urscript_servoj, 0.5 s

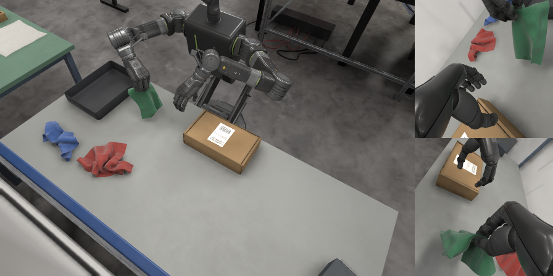R joints 102 20 -55 74 95 -89 -19, 561 -29 1038, 0 1 -100, 26 97 1, 0, tips 15 35 125, 21 49 125, 5 50 126, -12 47 122, -27 49 110. L joints 113 49 -75 110 84 -81 37, 512 156 1012, 0 0 -100, -90 43 0, 61, tips 15 -9 124, 21 -85 126, 4 -84 125, -13 -85 122, -28 -87 109. Torso joints 172. Base. Camera 1172 668 1883, -51 -31 -80, -55 83 3
servoj([1.7811, 0.3524, -0.9571, 1.2903, 1.6556, -1.5587, -0.3352]) # right
rq_move(255) # right
set_thumb([0.015, 0.035, 0.125]) # right
set_index([0.021, 0.049, 0.125]) # right
set_middle([0.005, 0.050, 0.126]) # right
set_ring([-0.012, 0.047, 0.122]) # right
set_little([-0.027, 0.049, 0.110]) # right
servoj([1.9730, 0.8638, -1.3028, 1.9120, 1.4736, -1.4054, 0.6399]) # left
rq_move(93) # left
set_thumb([0.015, -0.009, 0.124]) # left
set_index([0.021, -0.085, 0.126]) # left
set_middle([0.004, -0.084, 0.125]) # left
set_ring([-0.013, -0.085, 0.122]) # left
set_little([-0.028, -0.087, 0.109]) # left
set_torso([0.172])
set_base([0.000, 0.000, 0.0000])

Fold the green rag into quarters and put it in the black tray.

servoj([1.7830, 0.3532, -0.9567, 1.2935, 1.6541, -1.5598, -0.3292]) # right
set_thumb([0.019, 0.070, 0.108]) # right
set_index([0.019, 0.030, 0.116]) # right
set_middle([0.005, 0.041, 0.121]) # right
set_ring([-0.013, 0.047, 0.122]) # right
set_little([-0.028, 0.048, 0.110]) # right
rq_move(94) # left
set_index([0.021, -0.085, 0.125]) # left
set_ring([-0.013, -0.084, 0.122]) # left
set_base([0.000, 0.000, -0.0002])
